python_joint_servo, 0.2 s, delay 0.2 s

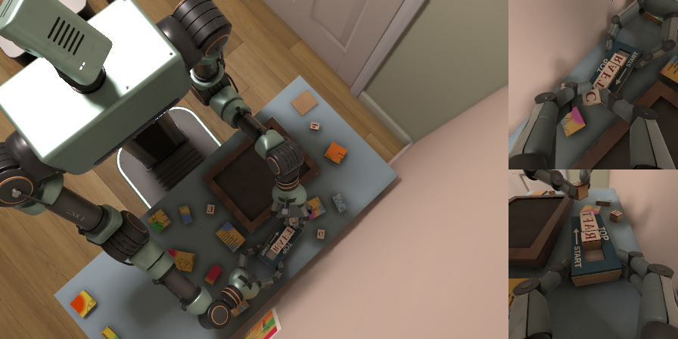R joints 30 -8 45 56 -83 -13, 532 47 26, -8 88 -47, 100 10 1, 60, tips 0 -37 144, 12 38 147, -12 42 147. L joints -7 -3 119 15 -78 41, 498 162 95, 56 -29 -78, -69 -69 -24, 15, tips 0 17 145, 12 -10 144, -12 -20 147. Torso joints 756. Base. Camera 478 39 1361, -13 11 -99, 64 77 0
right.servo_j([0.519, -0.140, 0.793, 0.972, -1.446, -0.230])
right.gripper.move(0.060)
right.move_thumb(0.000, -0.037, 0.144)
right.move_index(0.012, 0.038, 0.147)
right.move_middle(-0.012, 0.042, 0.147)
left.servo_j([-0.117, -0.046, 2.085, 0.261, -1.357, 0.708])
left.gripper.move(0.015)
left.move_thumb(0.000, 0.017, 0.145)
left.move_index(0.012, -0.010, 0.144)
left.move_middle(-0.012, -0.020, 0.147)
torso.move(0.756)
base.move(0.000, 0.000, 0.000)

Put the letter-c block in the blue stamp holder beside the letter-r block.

right.servo_j([0.524, -0.139, 0.782, 0.972, -1.446, -0.228])
right.gripper.move(0.045)
right.move_thumb(0.000, -0.012, 0.137)
right.move_index(0.012, 0.018, 0.144)
right.move_middle(-0.012, 0.018, 0.143)
left.servo_j([0.011, -0.088, 1.929, 0.381, -1.444, 0.409])
left.gripper.move(0.000)
left.move_thumb(0.000, 0.009, 0.141)
left.move_middle(-0.012, -0.007, 0.143)
